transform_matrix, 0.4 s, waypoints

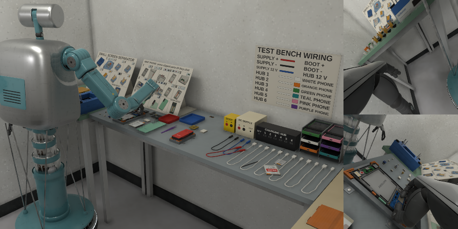R 401 -343 815, 2 6 -100, 27 96 6, 8, tips 18 31 106, 18 63 108, 7 44 74. L 80 306 720, 0 0 -100, -100 -1 0, 96, tips 15 12 123, 21 -106 124, 4 -106 125. Base. Camera -1222 -1401 1543, 83 42 -36, 45 -89 -1
right matrix: -0.964 0.266 0.024 0.401 0.267 0.962 0.058 -0.343 -0.007 0.063 -0.998 0.815; gripper: 0.008; thumb: 0.018 0.031 0.106; index: 0.018 0.063 0.108; middle: 0.007 0.044 0.074
left matrix: 0.008 -1.000 -0.001 0.080 -1.000 -0.008 0.001 0.306 -0.001 0.001 -1.000 0.720; gripper: 0.096; thumb: 0.015 0.012 0.123; index: 0.021 -0.106 0.124; middle: 0.004 -0.106 0.125
base: 0.000 0.000 0.000

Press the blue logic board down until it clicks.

right matrix: -0.964 0.266 0.020 0.400 0.267 0.961 0.066 -0.343 -0.001 0.069 -0.998 0.839; gripper: 0.012; thumb: 0.017 0.029 0.106; index: 0.017 0.065 0.108
left matrix: 0.008 -1.000 -0.002 0.080 -1.000 -0.008 0.001 0.305 -0.001 0.002 -1.000 0.720
